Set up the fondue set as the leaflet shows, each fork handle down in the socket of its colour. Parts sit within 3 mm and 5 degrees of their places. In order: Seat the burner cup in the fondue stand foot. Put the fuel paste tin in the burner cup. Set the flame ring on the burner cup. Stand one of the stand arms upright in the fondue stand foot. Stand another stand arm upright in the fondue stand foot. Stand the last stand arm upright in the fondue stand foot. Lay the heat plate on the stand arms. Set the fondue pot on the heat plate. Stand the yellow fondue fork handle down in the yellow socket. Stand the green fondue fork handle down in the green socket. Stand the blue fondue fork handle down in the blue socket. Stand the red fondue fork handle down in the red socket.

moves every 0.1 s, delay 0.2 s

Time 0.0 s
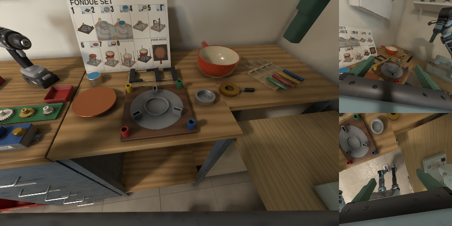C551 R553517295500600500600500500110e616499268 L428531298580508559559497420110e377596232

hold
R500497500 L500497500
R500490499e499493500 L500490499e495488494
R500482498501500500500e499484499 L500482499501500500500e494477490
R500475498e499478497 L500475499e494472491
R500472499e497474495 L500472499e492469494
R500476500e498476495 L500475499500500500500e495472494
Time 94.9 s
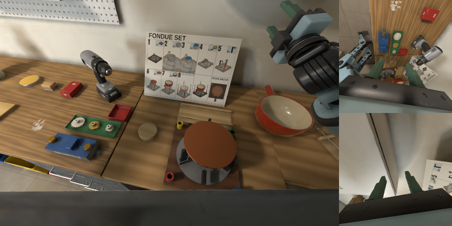C551 R577528364495479598510597522052e630576264 L376543315542589519523469592058e357541243

R487482488514497488500
R486484487514497488500e500503497
R485486486514497488500e500504498
R484487485514497488500e498506498
R484488484514498487500
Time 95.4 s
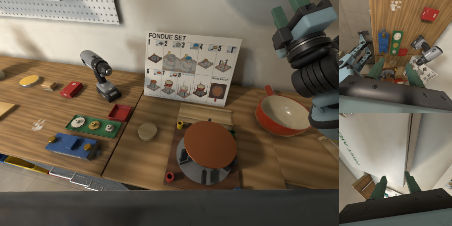C551 R570517357482455587529583548049e629578262 L376543315542589519523469592058e357541243

R484489484514498487497
R483494485513498487500
R483494484513498487500
R482496483513498486500
R482497483513498486500
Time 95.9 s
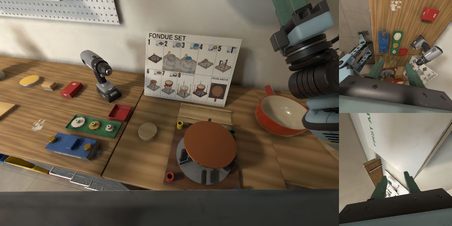C551 R561511349465441572544558569046e627582262 L376544315542589519523469592058e357541243

R482500484512498486500
R482502484512498486500
R482504485512499486500
R482505485512499485497
R483507485512498485500
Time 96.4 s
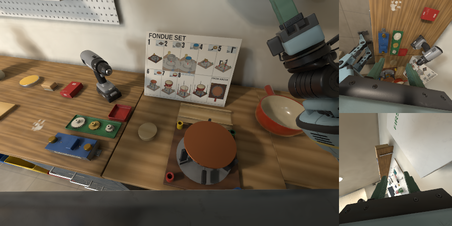C551 R551510339446437556553527581046e623589262 L376544315542589519523469592058e357541243

R484509486512498485500e486514502
R484512487512499485500e488511502
R484513488511499485500e493507501
R485514489511499485500
R486516489511499485500
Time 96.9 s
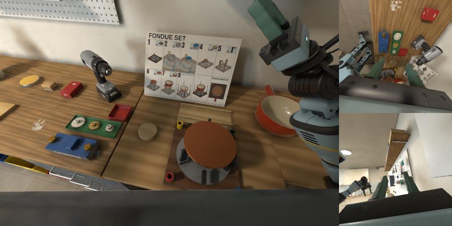C551 R541515331428444541554492584043e617595262 L376544315542589519523469592058e357541243

R487518490511500485500
R488519491510500484497
R489521493510499484500
R490522494510499484500
R491523495510500484500
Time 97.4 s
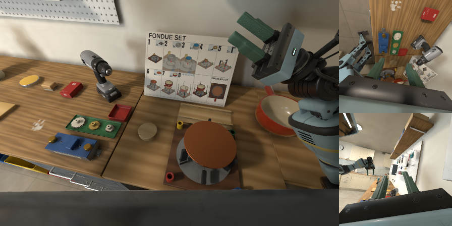C551 R534524326413461530546460579040e616596262 L376544315542589519523469592058e357541243

R493524496510500484500
R495525498509500483500
R496526499509500483500e507492500
R497526500509500483500e506494500
R499527501509501483500
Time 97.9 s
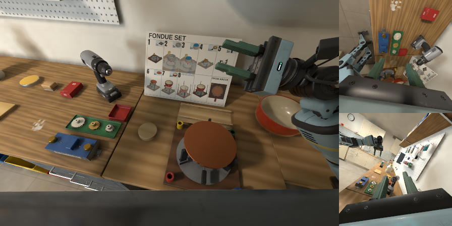C551 R529537323404485525529434569040e620592262 L376544315542589519523469592058e357541243

R501527502509501483500
R503528503508501483500
R505528505507501483500
R507528506507501483500
R509527507507501483500
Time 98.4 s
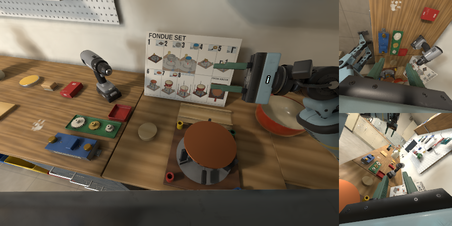C551 R529552324404512526505417556040e624587261 L376543315542589519523469592058e357541243

R512526508507501482500
R513526509507501482500
R514526510506501482500
R516526510506502482500
R518525510506502482500
